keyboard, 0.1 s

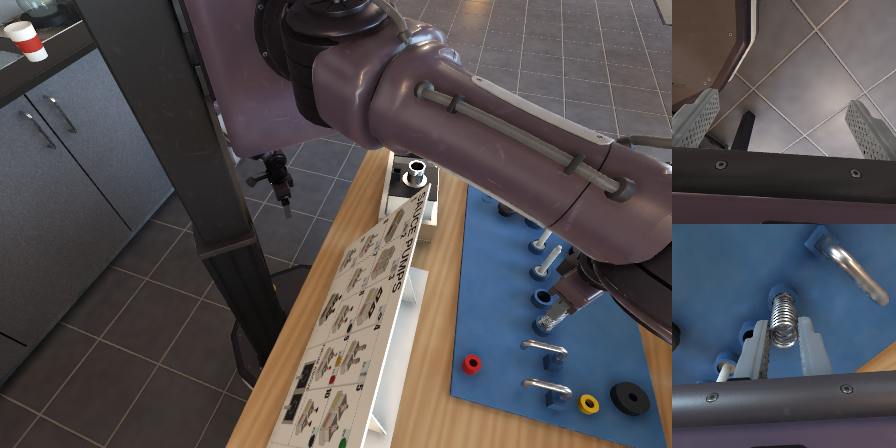R 380 602 279, 0 100 0, -88 0 -48, 23. L -213 934 841, 0 100 0, -36 0 93, 110. Base. Camera 1478, -2 78 62, 100 3 0

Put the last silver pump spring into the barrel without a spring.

R> a1 r12 w1 x4
